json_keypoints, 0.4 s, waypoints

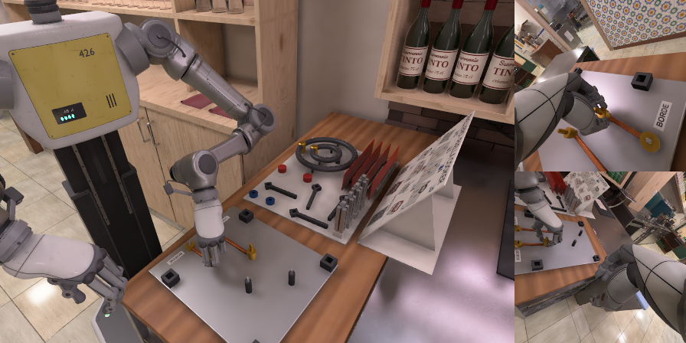R 564 -176 221, 0 -1 -100, 64 77 0, 38, tips 14 24 134, 25 78 135, 6 78 135, -11 78 131. L 493 78 42, 0 2 -100, -89 45 0, 16, tips 16 -33 134, 26 -66 135, 7 -66 135, -11 -43 66. Base. Camera 990 -165 676, -63 52 -58, 66 75 -5
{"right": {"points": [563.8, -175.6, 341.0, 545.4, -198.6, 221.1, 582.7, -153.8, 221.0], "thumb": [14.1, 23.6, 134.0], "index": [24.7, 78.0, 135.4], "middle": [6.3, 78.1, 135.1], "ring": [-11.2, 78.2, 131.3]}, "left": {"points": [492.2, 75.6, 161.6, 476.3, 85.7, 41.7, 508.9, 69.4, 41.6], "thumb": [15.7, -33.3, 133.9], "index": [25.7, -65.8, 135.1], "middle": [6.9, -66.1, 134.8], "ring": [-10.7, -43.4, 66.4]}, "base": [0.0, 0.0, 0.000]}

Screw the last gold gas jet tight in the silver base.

{"right": {"points": [564.1, -174.6, 341.0, 545.7, -197.7, 221.1, 583.0, -152.9, 220.9], "thumb": [13.9, 23.3, 134.0], "index": [24.7, 78.4, 135.6], "middle": [6.3, 78.4, 135.1]}, "left": {"points": [492.6, 77.0, 161.3, 489.5, 88.3, 41.3, 494.6, 67.2, 41.2], "thumb": [15.7, -44.2, 130.9], "index": [24.7, -60.5, 133.5], "middle": [6.8, -60.9, 132.6], "ring": [-10.7, -44.6, 61.6]}, "base": [0.1, 0.0, -0.001]}
